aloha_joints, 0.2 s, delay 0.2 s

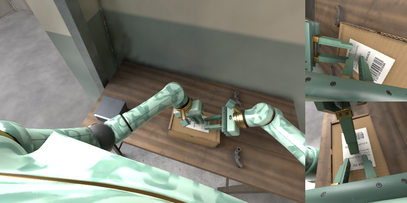R joints 37 37 -61 79 -103 66 -95, 419 -118 90, -4 70 -72, 100 7 1, 30. L joints 24 -2 -36 75 67 -82 57, 417 -81 94, 5 -65 -76, -4 76 -65, 13. Torso joints 500. Base. Head 19 57. Camera 88 23 684, 51 17 -84, 32 -95 0
[0.416, -0.027, -0.635, 1.307, 1.178, -1.424, 1.000, 0.12, 0.645, 0.642, -1.061, 1.381, -1.791, 1.146, -1.665, 0.27, 0.500, 0.000, 0.000, 0.000, 0.329, 1.000]

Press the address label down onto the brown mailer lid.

[0.403, 0.002, -0.624, 1.330, 1.203, -1.432, 0.986, 0.12, 0.648, 0.635, -1.069, 1.368, -1.799, 1.149, -1.660, 0.27, 0.500, 0.000, 0.000, 0.000, 0.330, 1.000]
